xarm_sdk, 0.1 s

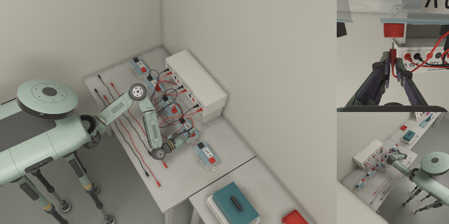R 762 -219 121, 99 15 0, -15 99 -1, 10. Base. Camera 164 -962 1669, 29 49 -82, 86 -52 0
arm.set_servo_cartesian([762.2, -219.1, 120.8, -78.8, 89.2, -70.4])
arm.set_gripper_position(74)
base.move(0.0, 0.0, 0.0)

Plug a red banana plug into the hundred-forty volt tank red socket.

arm.set_servo_cartesian([763.3, -220.0, 118.8, -81.7, 89.2, -73.3])
arm.set_gripper_position(0)
base.move(0.2, 0.0, 0.0)
